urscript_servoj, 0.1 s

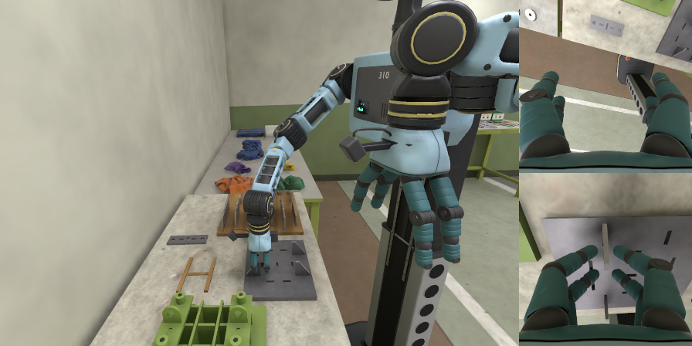R joints 52 -1 -89 50 -123 70 -18, 452 6 42, -2 -5 -100, -24 -97 5, 18, tips 19 -17 131, 19 18 131, -19 17 131, -19 -17 131. L joints 84 96 -74 127 -83 98 -59, 343 382 392, 0 0 -100, 0 -100 0, 112, tips 19 66 131, 19 -66 131, -19 -66 131, -19 66 131. Torso joints 937. Base. Camera 587 637 583, -20 -92 -35, -97 23 -3
servoj([0.9039, -0.0165, -1.5586, 0.8743, -2.1390, 1.2269, -0.3222]) # right
rq_move(213) # right
set_thumb([0.019, -0.017, 0.131]) # right
set_index([0.019, 0.018, 0.131]) # right
set_middle([-0.019, 0.017, 0.131]) # right
set_ring([-0.019, -0.017, 0.131]) # right
servoj([1.4641, 1.6800, -1.2865, 2.2158, -1.4549, 1.7053, -1.0258]) # left
rq_move(0) # left
set_thumb([0.019, 0.066, 0.131]) # left
set_index([0.019, -0.066, 0.131]) # left
set_middle([-0.019, -0.066, 0.131]) # left
set_ring([-0.019, 0.066, 0.131]) # left
set_torso([0.937])
set_base([0.000, 0.000, 0.0000])

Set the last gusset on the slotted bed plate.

servoj([0.9621, 0.0954, -1.5372, 1.1159, -2.1241, 1.3428, -0.2189]) # right
rq_move(212) # right
set_thumb([0.019, -0.018, 0.131]) # right
set_ring([-0.019, -0.016, 0.131]) # right
servoj([1.4642, 1.6798, -1.2863, 2.2167, -1.4549, 1.7056, -1.0247]) # left
set_base([0.000, 0.000, 0.0001])
